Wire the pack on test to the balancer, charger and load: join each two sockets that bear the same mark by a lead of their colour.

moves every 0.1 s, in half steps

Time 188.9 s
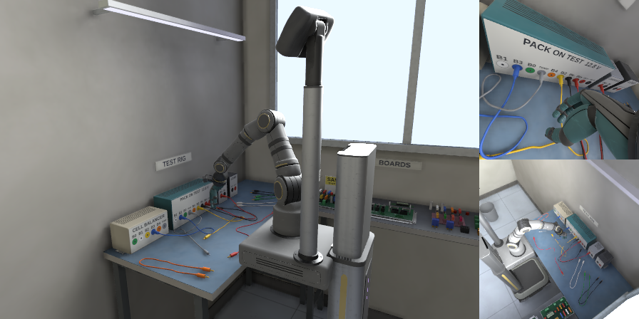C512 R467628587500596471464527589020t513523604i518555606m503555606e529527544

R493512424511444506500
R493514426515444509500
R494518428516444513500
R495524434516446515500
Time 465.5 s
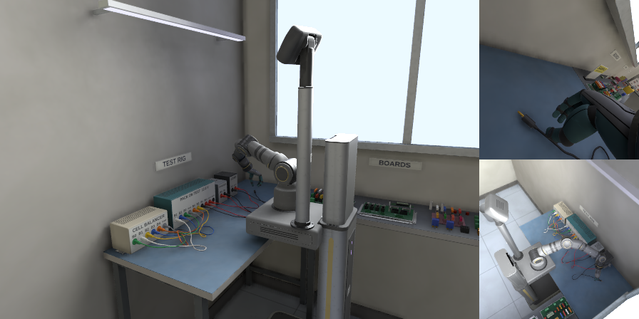C512 R521638700496599510600503505019t513524604i517555605m503555605e509563619

hold
hold
R500500500
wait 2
R498512510
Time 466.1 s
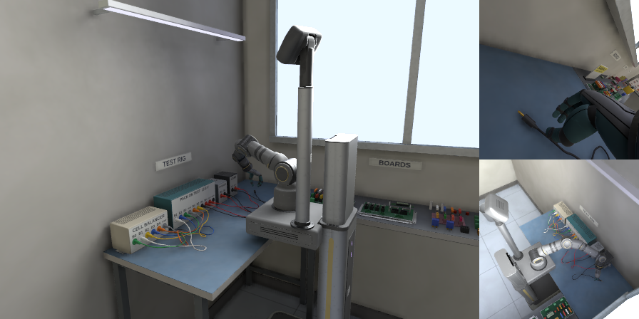C512 R521638700496599510600503505019t513524604i517555605m503555605e509563619

R498526520
R497542530
R498548532
R498546524
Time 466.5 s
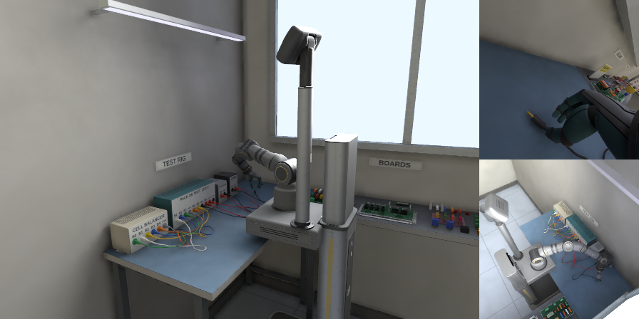C512 R521644704497599510600503505019t513524604i517555605m503555605e511570623

R500538512
R499532504
R500526502
hold
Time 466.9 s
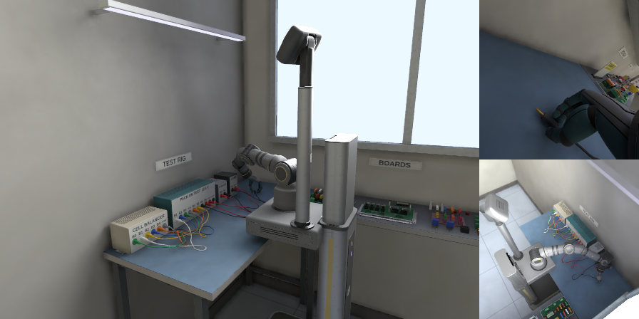C512 R521650706497599510600503505018t513524604i517555605m503555604e513576625

R498508500
R498508500500500500500m501501501
Rm501501502
hold
Rt500501501i500498501m500500502
Rt500504500i500496500m500497501
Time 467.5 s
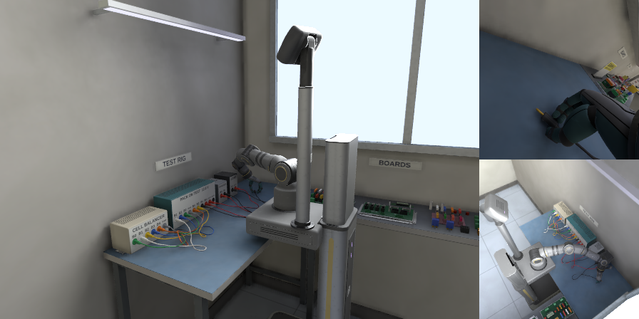C512 R521650705497599510600502505018t513524604i517554605m504554604e513576625

Rt500504500i500495500
R496508501t500505500i500493500m500497501
Rt500504500m500497501
Rt500499500i500499500m500496501
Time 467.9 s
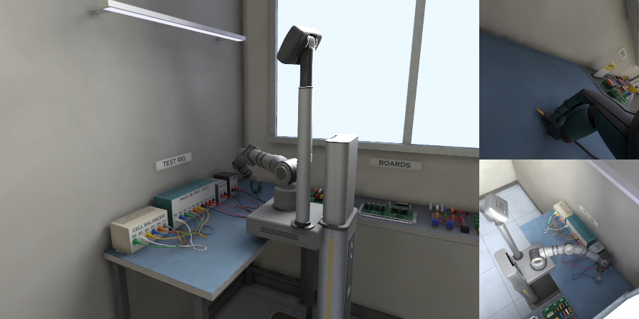C512 R521650705497599510600502505011t513527605i517550606m504552605e513576625

Ri500499499m500496500
Rm500495500
hold
Rm500496501
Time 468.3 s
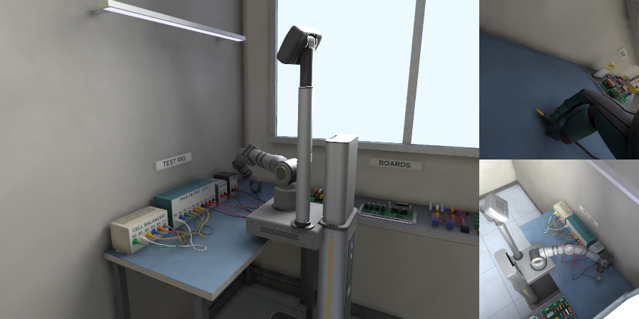C512 R521650706497599510600502505011t513526605i517550606m504548605e513576625

Rm500496501
hold
Rm500495500
Rt500506499i500496499m500499500
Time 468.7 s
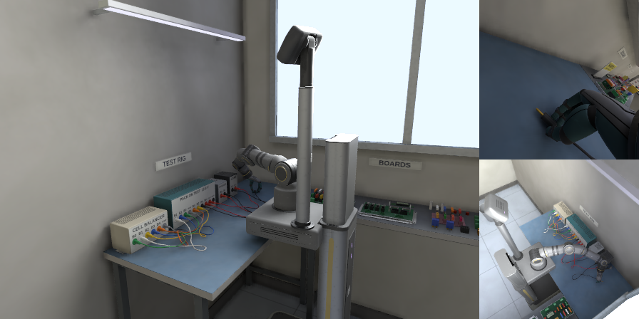C512 R522650706497599510600502505010t513525605i517549606m504545605e513576625

Rt501514496i500491497m500498498
Rt502521492i499488495m500496497
R494504499t502521492i499488495m500494497
R495484495t502519493i499487495
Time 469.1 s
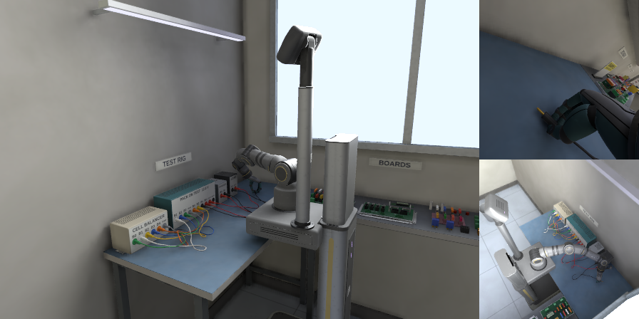C512 R521650706497599510600502505006t513528604i517548605m503546604e513576625

R490460488500496500500t502519493
R481430468502488500500
R470416442502478500500t502520492i500486494
R456420417502468500500
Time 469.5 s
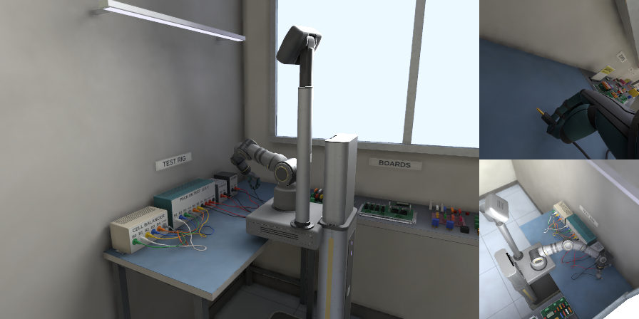C512 R519643703496599511600503509006t513528604i517548605m503545604e508565619

R445434399502464500500
R439454388500460502500
R437468383500460502500
R437482383500458500500
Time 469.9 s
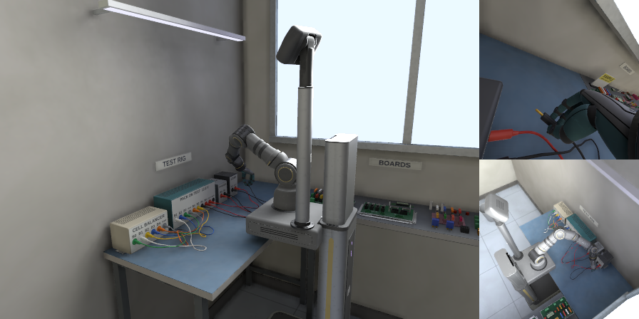C512 R507631682492599511594504534006t513528604i519547605m503546605e504547599

R435490385500460500500
R431498384500458500500
R429502386500458502500
R427510387500458502500
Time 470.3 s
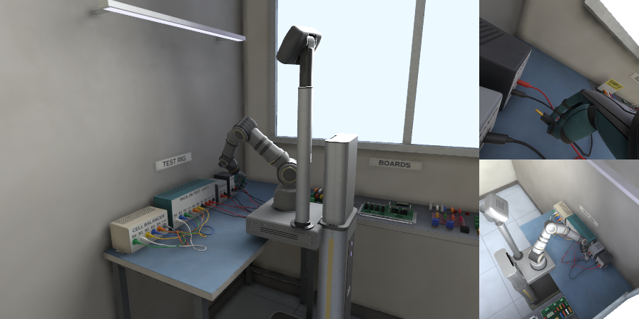C512 R495630662489599509582504557006t513528604i519547605m503546605e505537581

R425518393500458502500
R424528401500458502500
R426536414500458502500
R438538438500466502500
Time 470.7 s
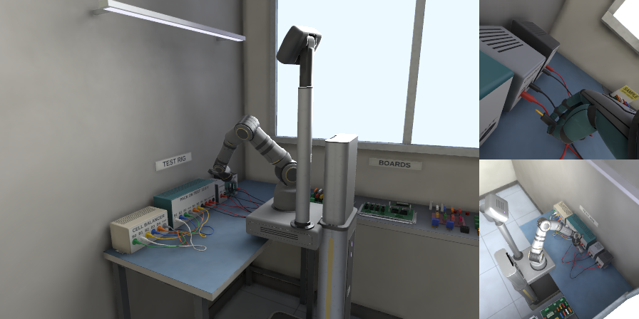C512 R482634644486599506565504576006t512528604i520547605m503546605e507536570

R451536465500476502500
R470528489500486502500
R480520498500492502500
hold
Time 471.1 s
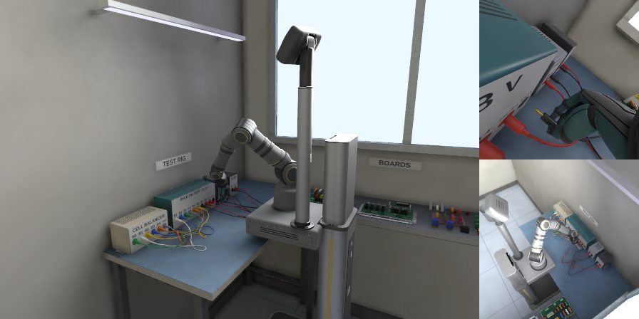C512 R475640639484599505555505583006t512528604i520547605m503546605e504539568

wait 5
R502500502
hold
hold
R495500507497502495500
